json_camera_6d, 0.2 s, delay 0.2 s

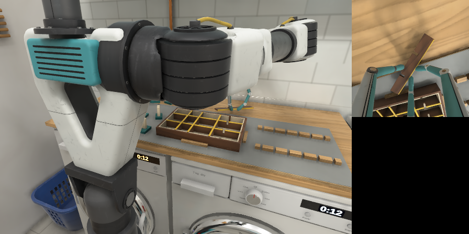R 271 -43 977, -6 95 31, 31 31 -90, 33, tips 0 -26 199, 17 13 198, -17 12 198. Base. Camera 427, -2 -90 -43
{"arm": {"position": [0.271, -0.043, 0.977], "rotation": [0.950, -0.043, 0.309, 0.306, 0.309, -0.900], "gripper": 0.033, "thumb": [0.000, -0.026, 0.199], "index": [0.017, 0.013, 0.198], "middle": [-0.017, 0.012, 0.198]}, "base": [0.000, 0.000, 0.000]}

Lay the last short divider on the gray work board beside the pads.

{"arm": {"position": [0.270, -0.064, 0.956], "rotation": [0.939, -0.059, 0.338, 0.340, 0.310, -0.888], "gripper": 0.018, "thumb": [0.000, -0.019, 0.198], "index": [0.015, 0.008, 0.197], "middle": [-0.014, 0.008, 0.197]}, "base": [0.000, 0.000, 0.000]}
